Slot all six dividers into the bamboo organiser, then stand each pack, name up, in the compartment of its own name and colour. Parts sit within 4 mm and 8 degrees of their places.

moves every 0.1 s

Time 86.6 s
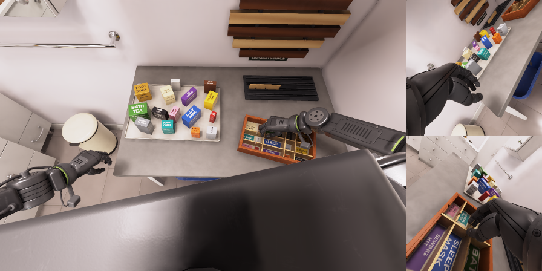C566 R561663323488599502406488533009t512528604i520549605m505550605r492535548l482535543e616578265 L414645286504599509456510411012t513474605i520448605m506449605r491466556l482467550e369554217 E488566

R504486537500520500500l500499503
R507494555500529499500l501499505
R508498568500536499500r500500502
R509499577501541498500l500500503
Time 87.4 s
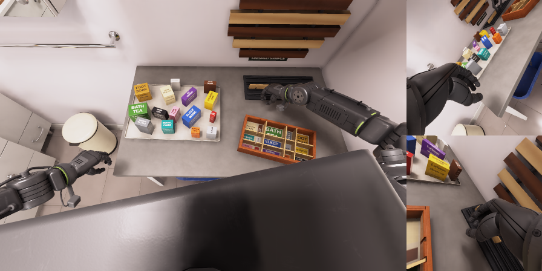C566 R566660367495600507457491590012t513527604i519552606m505552606r492534555l482533550e606586279 L414645286504599509456510411012t513474605i520448605m506449605r491466556l482467550e369554217 E488566

R510498581500544498500
R509501569500538498500
R507503555500531498500
R504508536500521499500
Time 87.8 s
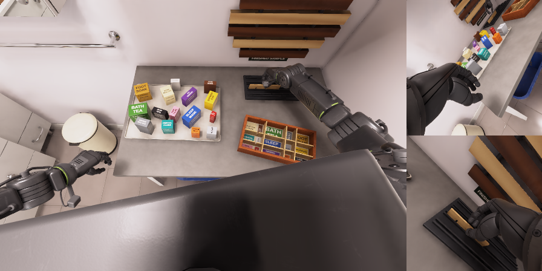C566 R569660388499600508495492600012t513527604i519551606m505552606r492534556l482533550e589595291 L414645286504599509456510411012t513474605i520448605m506449605r491466556l482467550e369554216 E488566

R502510520500513499500
R501510508
hold
hold
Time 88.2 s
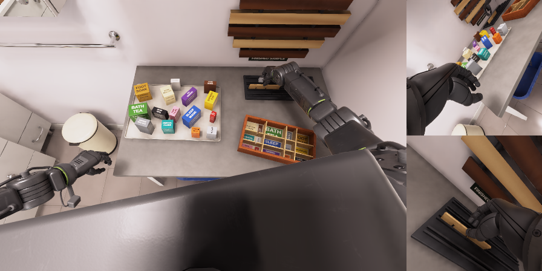C566 R569663392500600507503493600012t513527604i519551606m505552606r492534556l482533550e582597295 L414645286504599509456510411012t513474605i520448605m506449605r491466556l482467550e369554217 E488566

hold
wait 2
R501502499
R501505499
R501510499
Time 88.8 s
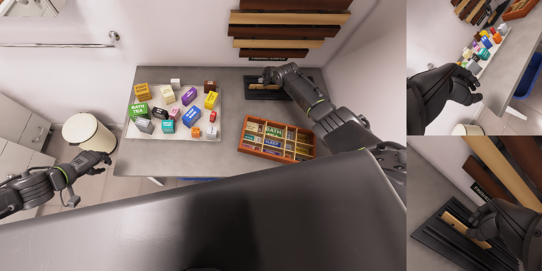C566 R569664392500600508503492600012t513527604i519551606m505552606r492534556l482533550e581597296 L414645286504599509456510411012t513474605i520448605m506449605r491466556l482467550e369554217 E488566

R500513499
R500514499
R500511499
R501507499
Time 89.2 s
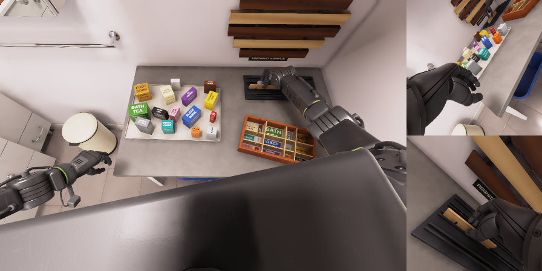C566 R569668392500600508503492600012t513527604i519551606m505552606r492534556l482533550e579598297 L414645286504599509456510411012t513474605i520448605m506449605r491466556l482467550e369554217 E488566

hold
hold
hold
hold
R500500499t500505500i500494500m500494500
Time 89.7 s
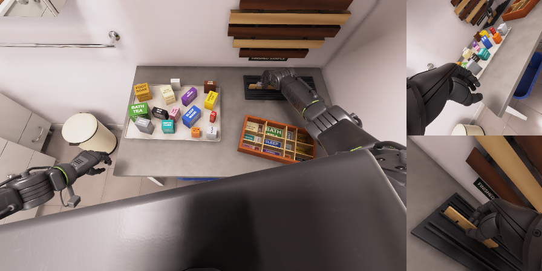C566 R569669392500600508503492600011t513527604i519551606m505551606r492534556l482533550e578598297 L414645286504599509456510411012t513474605i520448605m506449605r491466556l482467550e369554217 E488566

hold
R500500499t500505500i500494500m500494500
R500500499t500505500i500494500m500494500
Rt500501499i500498499m500498499
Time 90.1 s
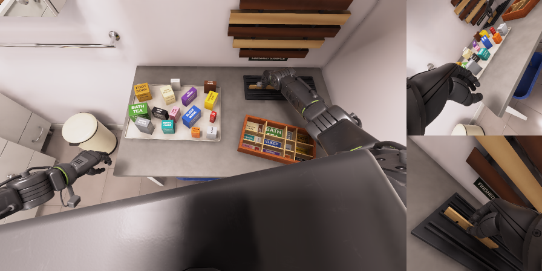C566 R569669392500600508503492600001t513531605i520545606m506545606r492534556l482533550e578598297 L414645286504599509456510411012t513474605i520448605m506449605r491466556l482467550e369554217 E488566

Rt501513495i499493497m499494496r500500499l500500499
Rt503525488i497489494m499489493r500500497l500500498
R500498499t504531483i496485493m498486491l501500498
R500492499l501500498
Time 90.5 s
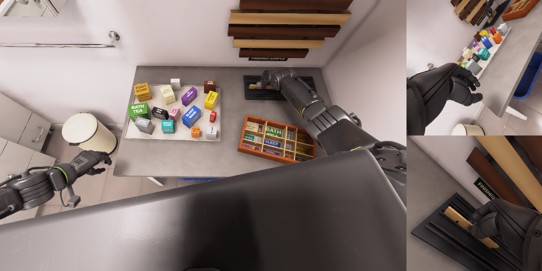C566 R569669392500600508503492600000t513533604i520544605m507544605r492534553l482533548e578598297 L414645286504599509456510411012t513474605i520448605m506449605r491466556l482467550e369554217 E488566

R501483498i496485493m496486492r500500498l501501498
R500469494501497500500r500500498l500500498
R498458488501494500500t504529484r500500498l500500498
R496458474501486499500e545486476
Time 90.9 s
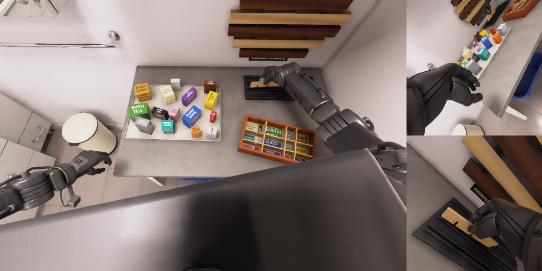C566 R569660390500600508499492600000t512534604i521544605m507545605r492534551l482533546e584597294 L414645286504599509456510411012t513474605i520448605m506449605r491466556l482467550e369554216 E488566

R492467459501478499500t505529484m497484490r500500498l500500498
R488480441501468499500
R484490429501461499500
R482496421501457499500r499501498l500501499
